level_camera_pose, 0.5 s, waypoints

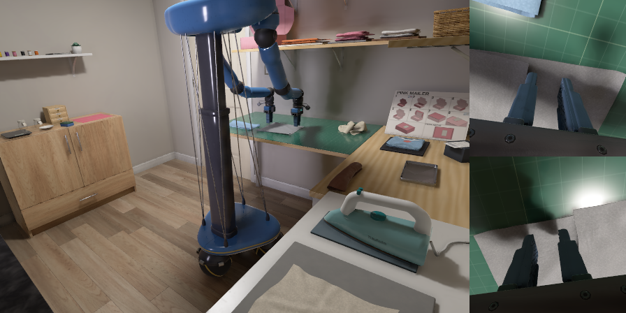R 430 538 1999, -2 100 -2, -61 -3 -79, 28. L 243 538 2139, -2 100 -2, 61 3 80, 28. Base. Camera 1380, -2 36 93, 100 6 0
R607634750498600498439497421028 L561635785498600498561503580028 B500500500

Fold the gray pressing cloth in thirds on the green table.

R618629763517596523442529424032 L571629799518596523558471576032
